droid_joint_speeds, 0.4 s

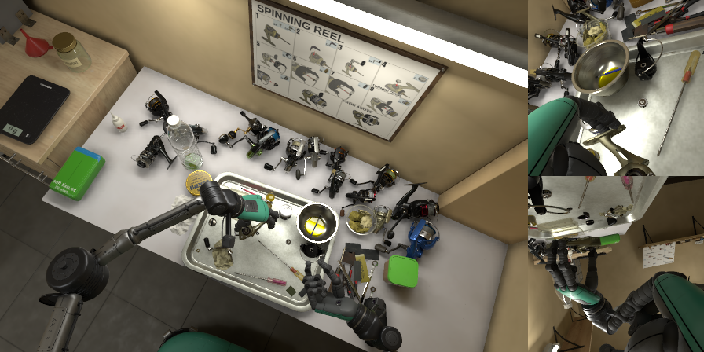R joints 27 62 -29 102 156 -49 132, 535 -163 198, 66 63 42, -39 76 -52, 7, tips 15 32 124, 16 64 126, 6 44 75, -10 40 66, -21 39 59. L joints 82 25 -72 72 85 -65 -15, 596 20 84, -15 2 -99, -52 85 10, 82, tips 14 2 125, 23 -93 126, 6 -95 126, -10 -43 56, -22 -42 51. Torso joints 200. Base. Camera 399 -78 1039, 34 12 -93, 35 -94 0

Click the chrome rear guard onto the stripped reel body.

[-0.03, 0.01, 0.04, 0.02, -0.01, 0.01, 0.06, 0.92, 0.000, 0.000, 0.000, 0.000, 0.000, 0.000, 0.000, 0.000, 0.000, 0.000, 0.000, 0.000, 0.000, 0.000, 0.000, 0.01, -0.37, 0.01, -0.58, 0.21, -0.21, -0.82, 0.30, 0.003, 0.001, 0.000, 0.000, 0.000, 0.000, 0.000, 0.000, 0.000, 0.000, 0.000, 0.000, 0.000, 0.000, 0.000, 0.000, 0.000, 0.000, 0.000]
